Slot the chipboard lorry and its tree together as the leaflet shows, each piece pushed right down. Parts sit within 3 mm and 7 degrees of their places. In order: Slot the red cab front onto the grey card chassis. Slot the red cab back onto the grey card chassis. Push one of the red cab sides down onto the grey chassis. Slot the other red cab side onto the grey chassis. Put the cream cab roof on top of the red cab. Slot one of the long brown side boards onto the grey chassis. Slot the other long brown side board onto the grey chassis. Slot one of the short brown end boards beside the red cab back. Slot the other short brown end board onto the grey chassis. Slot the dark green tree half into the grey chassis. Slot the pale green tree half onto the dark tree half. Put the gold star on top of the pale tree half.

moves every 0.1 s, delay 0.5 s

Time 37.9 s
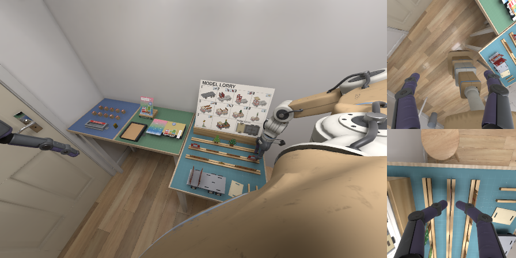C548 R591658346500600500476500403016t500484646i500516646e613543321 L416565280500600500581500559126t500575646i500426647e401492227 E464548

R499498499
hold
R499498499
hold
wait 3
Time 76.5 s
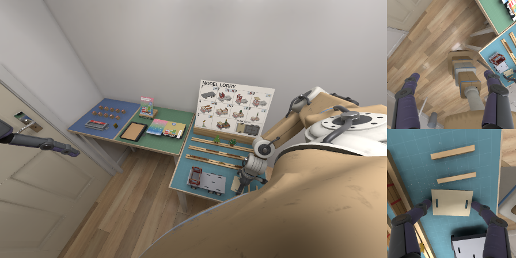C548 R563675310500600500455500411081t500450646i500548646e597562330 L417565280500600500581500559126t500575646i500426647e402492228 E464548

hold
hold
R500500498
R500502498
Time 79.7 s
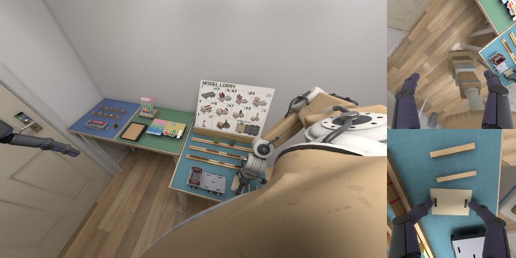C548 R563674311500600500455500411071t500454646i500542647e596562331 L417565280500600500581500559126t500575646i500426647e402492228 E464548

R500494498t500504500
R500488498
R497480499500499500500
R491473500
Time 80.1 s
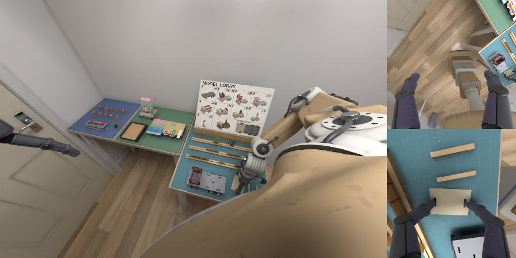C548 R563674311500600500455500411063t500459646i500538646e596562331 L417565280500600500581500559126t500575646i500426647e402492228 E464548

R476472501500497500500
R461475502500495500500
R451476504500494499500
R448476505500494499500e442500525
R449476504500494499500
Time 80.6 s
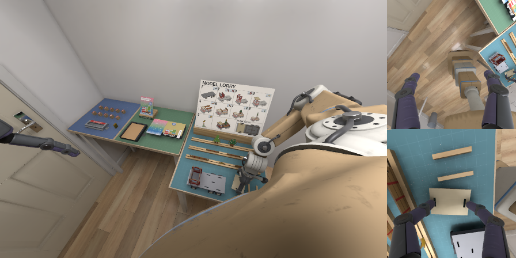C548 R562670311500600500456500410063t500458646i500538646e598559331 L417565280500600500581500559126t500575646i500426647e402491228 E464548

R449476504500493499500
R448477504500493500500
R449479503500494500500
R451483503500494500500e448486502
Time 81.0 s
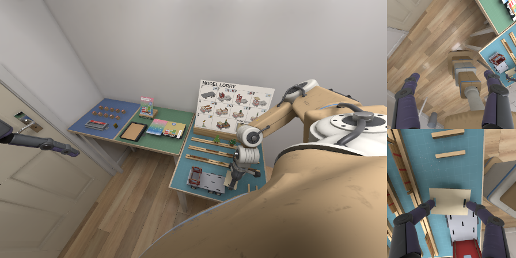C548 R548659312500600500461500408063t500458646i500538646e587559337 L416565280500600500581500559126t500575646i500426647e402492228 E464548

R456489503500495499500e452483500
R466499502500496500500e465491497
R477506501500497500500
R489509500
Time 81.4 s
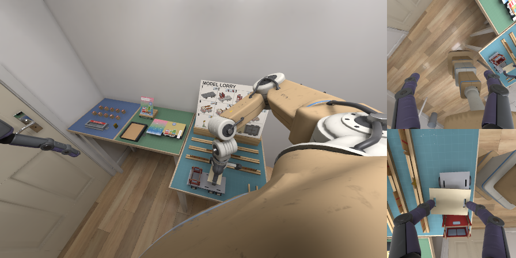C548 R524649315500600500471500404063t500458646i500538646e558555344 L417565280500600500581500559126t500575646i500426647e402491228 E464548

R497508499
R501505499
hold
hold
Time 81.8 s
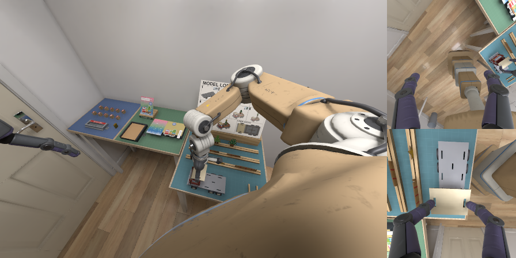C548 R509646316501600500477500403063t500458646i500538646e545551344 L417565280500600500581500559126t500575646i500426647e403491228 E464548

hold
hold
hold
hold
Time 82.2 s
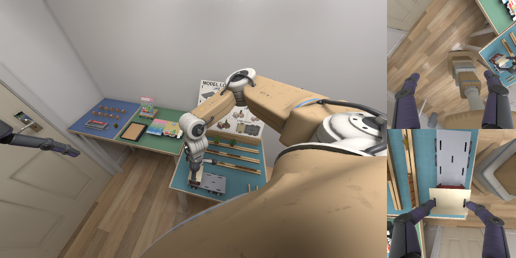C548 R505649316501600500479500402063t500458646i500538646e542553343 L417565279500600500581500559126t500575646i500426647e402491227 E464548

R500499498500500501500
R500499497
R501500497
R501501498
R500502499
R500502499
R500502499
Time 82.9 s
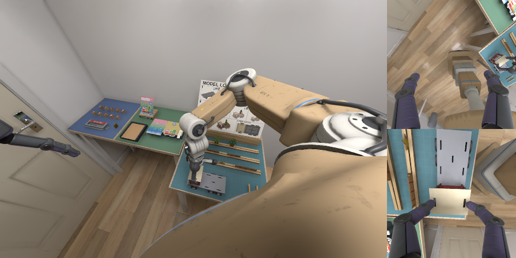C548 R506650316501600500479500402063t500458646i500538646e543553343 L417565280500600500581500559126t500575646i500426647e402491228 E464548

R501498498
hold
hold
hold
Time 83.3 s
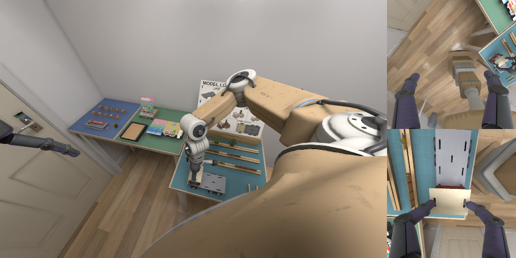C548 R506650316500600500479500402063t500458646i500538646e543554343 L417565280500600500581500559126t500575646i500426647e402491228 E464548

R500499499
hold
R500498499
R501497499
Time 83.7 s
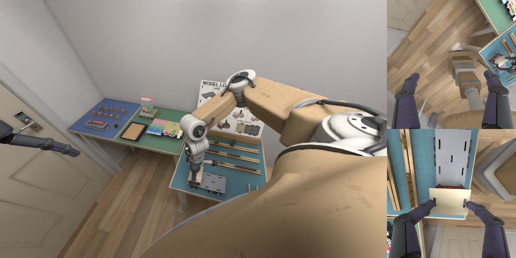C548 R506650316500600500479500402063t500458646i500538646e543554343 L417565280500600500581500559126t500575646i500426647e402491228 E464548

R501496499
hold
R500499499501500500500
R500500499
R500501499
R500501499
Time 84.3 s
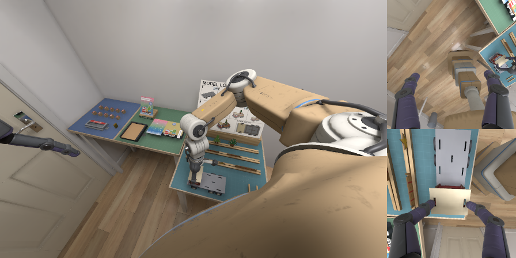C548 R506650316500600500479500402063t500458646i500538646e543554343 L417565280500600500581500559126t500575646i500426647e402491228 E464548

R501502499
R501502498
R501502498
R500502499
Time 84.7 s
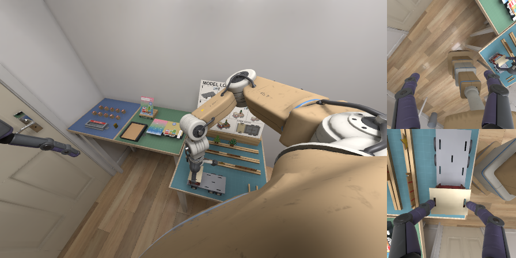C548 R506650316500600500479500402063t500458646i500538646e542554343 L417565280500600500581500559126t500575646i500426647e402491228 E464548

R500501499
R500501499
R500498499
hold
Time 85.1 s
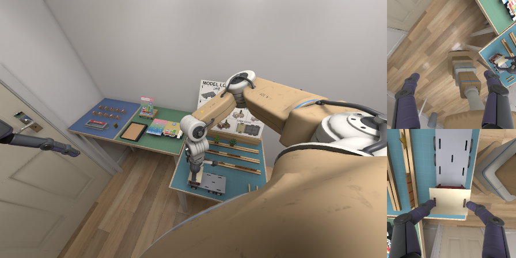C548 R506651316500600500479500402063t500458646i500538646e542555342 L417565280500600500581500559126t500575646i500426647e402491227 E464548

hold
hold
hold
hold
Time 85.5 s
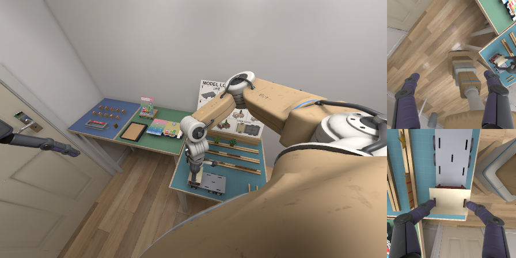C548 R505652316500600501479501402063t500458646i500538646e542555342 L417565280500600500581500559126t500575646i500426647e402491228 E464548

hold
Ri500494500
Rt500501500i500499500
Rt500495500i500507500
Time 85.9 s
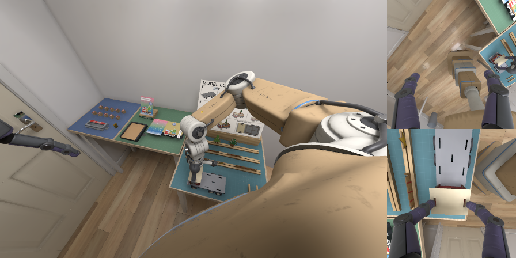C548 R505652316500600500479500402063t500458646i500538646e542555342 L417565280500600500581500559126t500575646i500426647e402491228 E464548

Rt500492500i500511500
R501499498t500492500
Rt500496500
hold
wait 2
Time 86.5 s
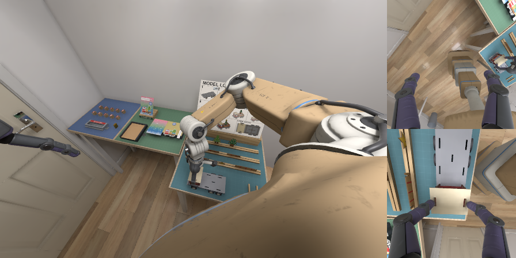C548 R505652316500600500479500402072t500454646i500543647e542555342 L417565280500600500581500559126t500575646i500426647e402491228 E464548

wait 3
R500498499
R500497499
R500495499
R500494499
R501493499
R501493499
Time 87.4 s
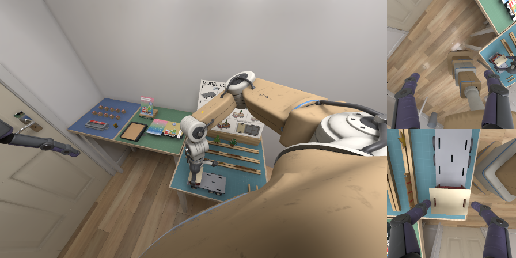C548 R506652316500600500479500402081t500450646i500548647e542555342 L417565280500600500581500559126t500575646i500426647e402491228 E464548

R500495499
R500497499
hold
hold
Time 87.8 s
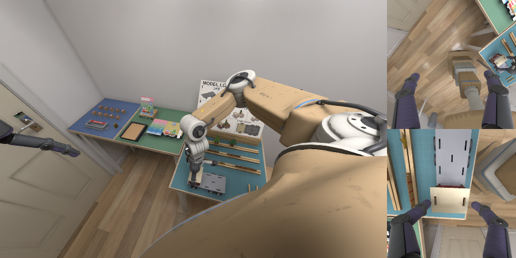C548 R505650316500600500479500402081t500450646i500548647e542554342 L417565280500600500581500559126t500575646i500426647e402491228 E464548

R501496502t500505500i500496500
R502493508t500514500i500488500
R504493520i500488500
R507495532t500509500i500488500
R509497543500501501500t500511500i500488500
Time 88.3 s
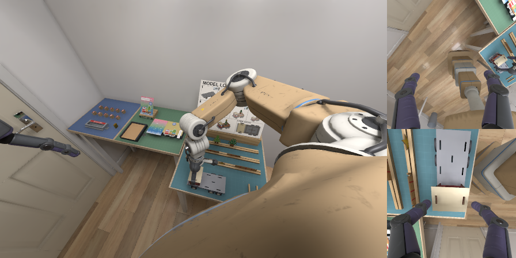C548 R506649316500600500479500402081t500450646i500548647e543553343 L417565280500600500581500559126t500575646i500426647e402491228 E464548

R510499550500502501500t500511500i500488500
R510503550t500512500i500488500
R509508544t500512500i500488500
R506516527t500501500i500498500
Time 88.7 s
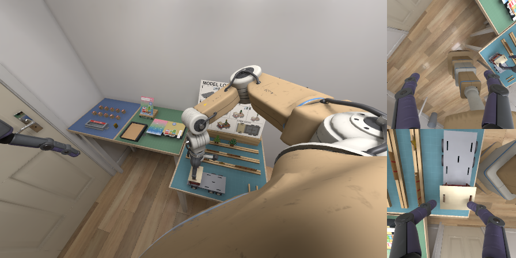C548 R507647322500600500479500402058t500463646i500538647e546551344 L417565280500600500581500559126t500575646i500426647e402491228 E464548

R503523512501501500500t500505499i500492498
R501526502t500502500i500498500
R500524499t500506499i500493499
R500517498t500503501i500498501
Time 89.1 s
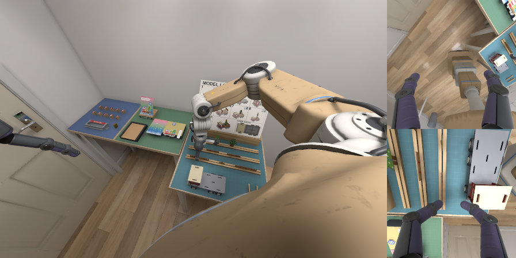C548 R511649344500600499477499403027t500478646i500522647e555549345 L417565280500600500581500559126t500575646i500426647e402491227 E464548

R500510498t500502499i500497499
R500504498t500499500i500501500
Rt500499500i500500501
R500499498t500500501i500500501
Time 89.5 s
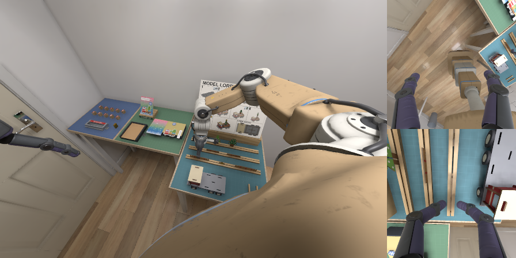C548 R511658348500600500476500403020t500482646i500518646e554553344 L417565279500600500581500559126t500575646i500426647e402491227 E464548

hold
hold
hold
hold
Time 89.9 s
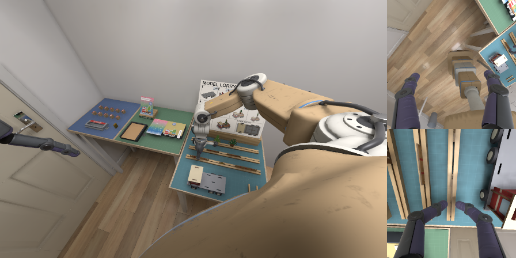C548 R511663348500600500476500403015t500484646i500516647e553557343 L417565279500600500581500559126t500575646i500426647e402491227 E464548

hold
R501503499
R501509499e493504498
R500514498
R499514499
R500511499
R501505499
hold
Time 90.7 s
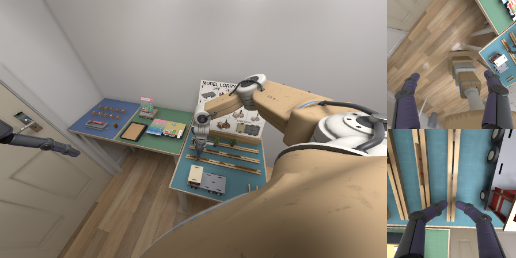C548 R512664348500600500476500403015t500484646i500515647e553558343 L417565280500600500581500559126t500575646i500426647e402491227 E464548

hold
Rt500506500i500495500
hold
Rt500506500i500495500
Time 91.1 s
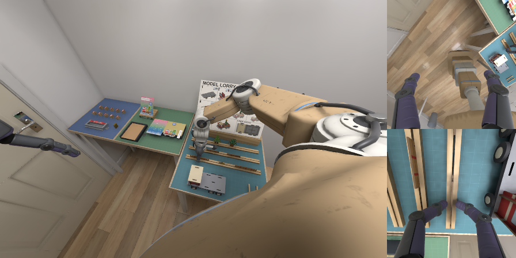C548 R512670348500600500476500403015t500484646i500515647e550561342 L417565279500600500581500559126t500575646i500426647e402491227 E464548

Rt500506500i500494500
R500499498t500505500i500495500
Rt500502500i500497500
Rt500505497i500492496
Rt500510494i500486492
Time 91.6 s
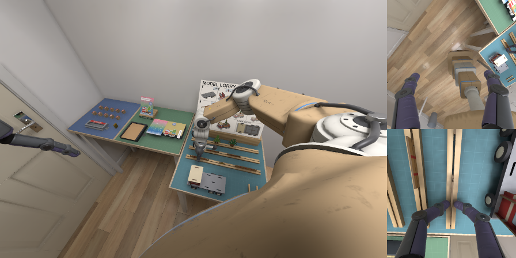C548 R512670348500600500476500403006t500489646i500512647e550561342 L417565279500600500581500559126t500575646i500426647e402491227 E464548

R500498499t500513493i500481490
R500493499
R500487498
R502478496
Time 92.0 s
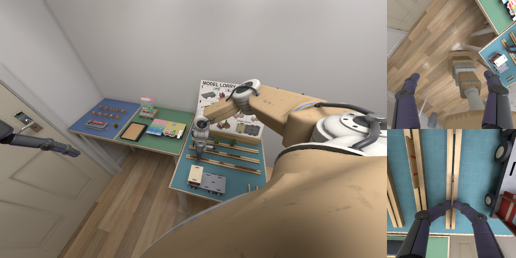C548 R511670348500600500476500403000t500493647i500509647e550561342 L417565280500600500581500559126t500575646i500426647e402491227 E464548

R505472493
R511468482499499500500
R518467471
R523467464
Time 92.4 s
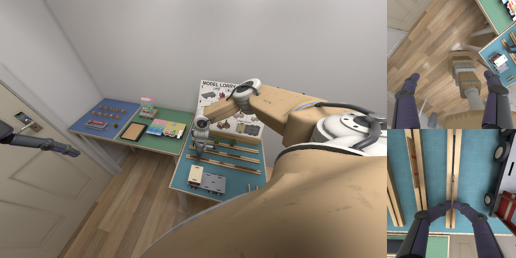C548 R511668348499600500476500403000t500494646i500508646e551560342 L417565279500600500581500559126t500575646i500426647e402491227 E464548

R526468460499500500500e524483502
R527472458
R526479459498500499500
R520496467
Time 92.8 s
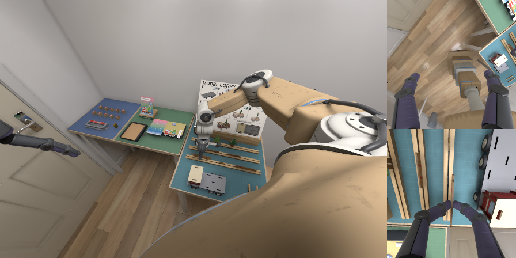C548 R515658343499600500477500403000t500494646i500508646e556555344 L417565279500600500581500559126t500575646i500426647e402491227 E464548

R515511476
R508521486499500500500
R503525494
R500525498
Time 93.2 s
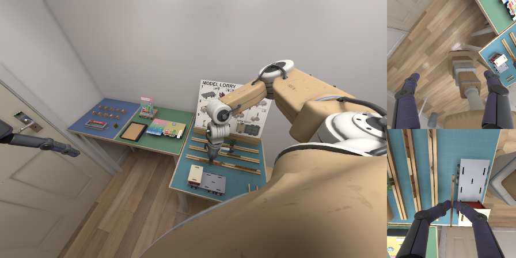C548 R526644325499600499477499403000t500494646i500508646e569547345 L417564280500600500581500559126t500575646i500426647e402491228 E464548

R500524499
R500517499
R500511498
hold
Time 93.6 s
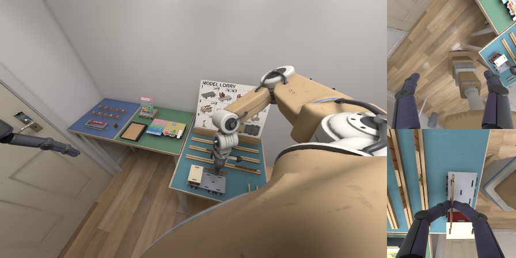C548 R531651319499600498477498403000t500494646i500508646e571552344 L417564280500600500581500559126t500575646i500426647e402491228 E464548

hold
hold
hold
hold
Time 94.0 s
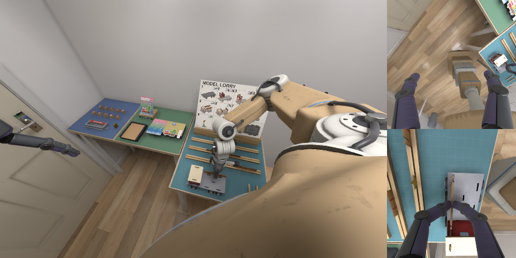C548 R531660319499600498477498403000t500494646i500508646e570558342 L417564280500600500581500559126t500575646i500426647e402491228 E464548

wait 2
R499499499
R499500500500499500500
R500502500
R500503499
R500503498
R500503498
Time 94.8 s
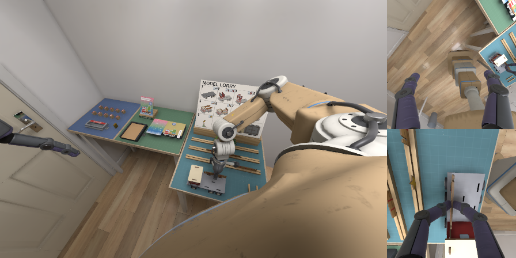C548 R531661319499600498477498403000t500494646i500508646e570559342 L417564280500600500581500559126t500575646i500426647e402491228 E464548

R500502499
R500502499
hold
R500501498
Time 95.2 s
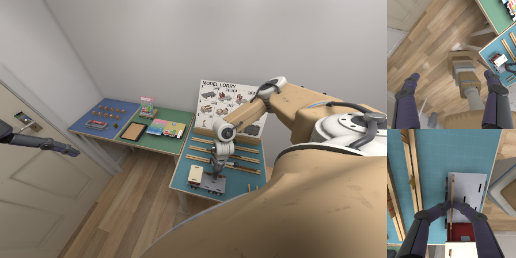C548 R530662319499600498478498402000t500494646i500508646e570559342 L417564280500600500581500559126t500575646i500426647e402491228 E464548

hold
R500500499
R500500499
hold
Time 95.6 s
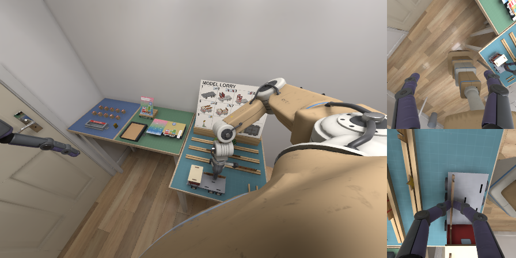C548 R530664319499600498478497403000t500494646i500508646e570560342 L417564280500600500581500559126t500575646i500426647e402491228 E464548

R500501499
hold
R500499499
hold
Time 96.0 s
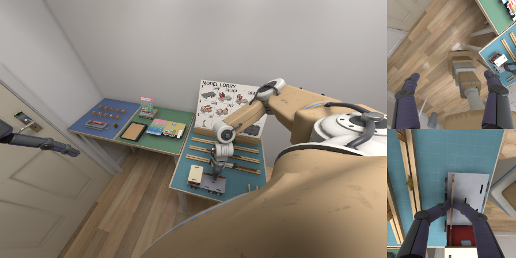C548 R530664319499600498478498402000t500494645i500508646e569561342 L417564280500600500581500559126t500575646i500426647e402491228 E464548

R500499499
hold
hold
hold
Rt500510495i500483492
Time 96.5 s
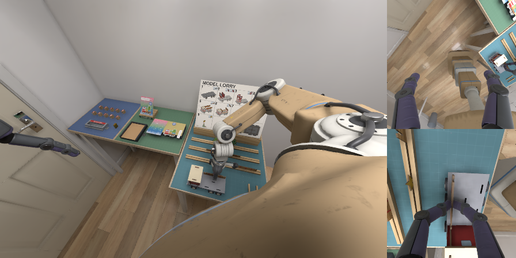C548 R530664319499600498478497402000t500494645i500508646e570561342 L417564280500600500581500559126t500575646i500426647e402491228 E464548

Rt500505498i500492497
Rt500499500i500501500
R500499498t500498500i500503500
Rt500496500i500504500
Rt500492500i500507500
Ri500505500
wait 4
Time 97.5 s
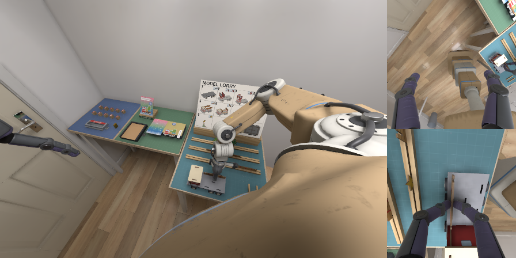C548 R530664319499600498478498403003t500491646i500511646e569561341 L417564280500600500581500559126t500575646i500426647e402491228 E464548

hold
hold
R500495499
R500490499
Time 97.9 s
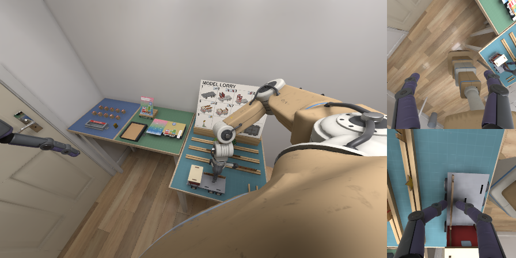C548 R530664319499600498478498403015t500484646i500515646e569561341 L417564280500600500581500559126t500575646i500426647e402491228 E464548

R500482499
R502475499
R514477502
R531485507
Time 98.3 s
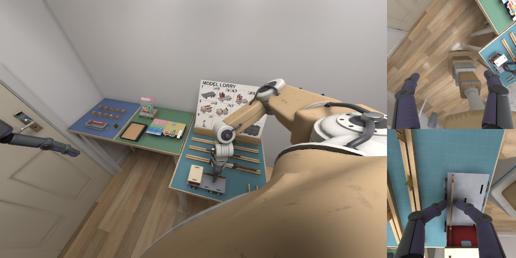C548 R530664319499600498478498402015t500484646i500515646e570561342 L417564280500600500581500559126t500575646i500426647e402491228 E464548

R545494511
R552500513501501499500
R555502513
R554503513
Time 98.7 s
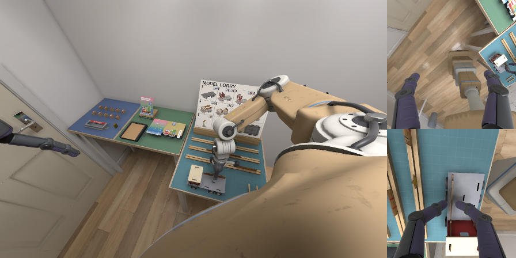C548 R531658319498600498478498403015t500484646i500515646e571557342 L417564280500600500581500559126t500575646i500426647e402491228 E464548

R551503512501501500500
R547503511
R537507509
R526512506501500499500
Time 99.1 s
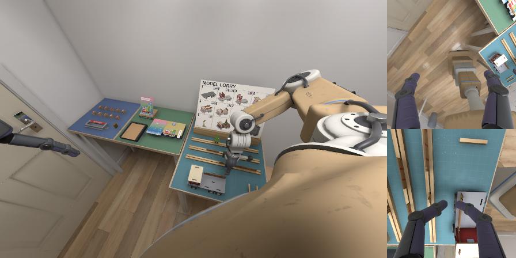C548 R550655325499600498477498403015t500484646i500515646e595550335 L417564280500600500581500559126t500575646i500426647e402491227 E464548

R514512503
R504509500
R500505499
hold
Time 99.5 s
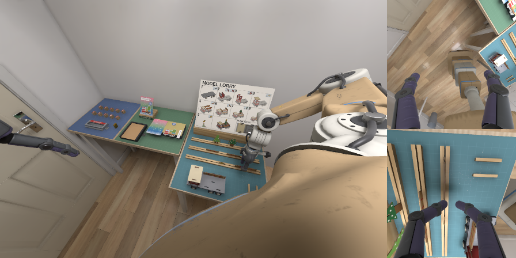C548 R571657331499600499476499403015t500484646i500515646e609546325 L416564280500600500581500559126t500575646i500426647e402491228 E464548

hold
hold
hold
hold
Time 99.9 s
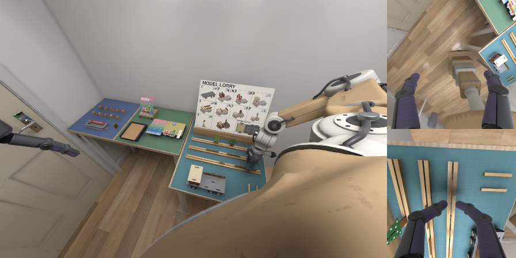C548 R576662332500600499476499403015t500484646i500515646e608547325 L416564280500600500581500559126t500575646i500426647e402491227 E464548

R499498498
hold
hold
hold
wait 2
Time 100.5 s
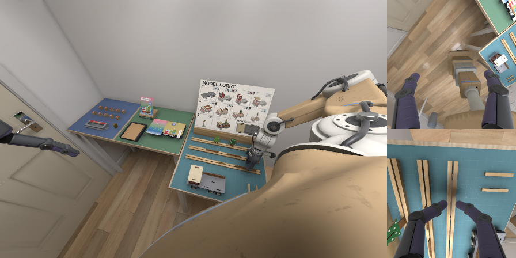C548 R576663332500600500476500403015t500484646i500515646e608547325 L416564280500600500581500559126t500575646i500426647e402491228 E464548

R500504499
R501510499
R501514499
R500515499
R499511498
R499505498
hold
